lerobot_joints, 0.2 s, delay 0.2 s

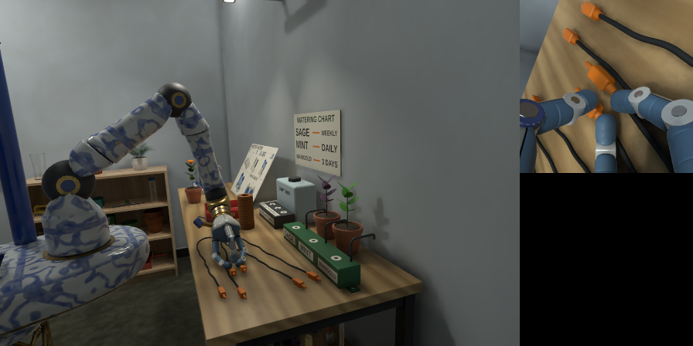R joints 7 49 6 117 -69 66 -14, 388 -208 19, -25 -80 -55, 17 52 -84, 13, tips 0 -17 146, 13 5 145, -12 6 145. Torso joints 523. Base. Camera 38 -853 384, 57 81 -17, 81 -58 -5
{"j1.pos": 6.6, "j2.pos": 48.6, "j3.pos": 6.2, "j4.pos": 117.2, "j5.pos": -68.7, "j6.pos": 65.9, "j7.pos": -13.9, "grip.pos": 9, "thumb_x.pos": 0.0, "thumb_y.pos": -17.1, "thumb_z.pos": 146.2, "index_x.pos": 12.7, "index_y.pos": 5.3, "index_z.pos": 144.9, "middle_x.pos": -11.9, "middle_y.pos": 6.2, "middle_z.pos": 145.0, "t1.pos": 523.1, "forward.pos": 0.0, "left.pos": 0.0, "turn_left.pos": 0.0}

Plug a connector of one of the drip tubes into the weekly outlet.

{"j1.pos": 11.1, "j2.pos": 45.0, "j3.pos": 7.8, "j4.pos": 117.0, "j5.pos": -67.4, "j6.pos": 60.5, "j7.pos": -19.6, "grip.pos": 36, "thumb_x.pos": 0.0, "thumb_y.pos": -25.5, "thumb_z.pos": 146.2, "index_x.pos": 30.7, "index_y.pos": 25.3, "index_z.pos": 146.7, "middle_x.pos": -29.8, "middle_y.pos": 23.1, "middle_z.pos": 146.6, "t1.pos": 522.7, "forward.pos": 0.2, "left.pos": 0.0, "turn_left.pos": 0.0}
